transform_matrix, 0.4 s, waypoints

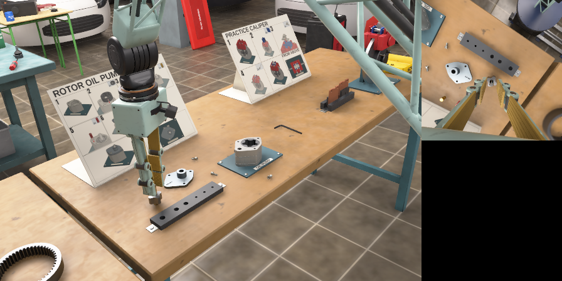R 813 -75 71, 0 0 -100, -43 90 0, 32. Base. Camera 60 378 644, 66 -58 -47, -68 -73 -6
matrix: -0.902 -0.432 0.000 0.813 -0.432 0.902 -0.002 -0.075 0.001 -0.002 -1.000 0.071; gripper: 0.032
base: 0.000 0.000 0.000

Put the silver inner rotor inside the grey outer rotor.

gripper: 0.000
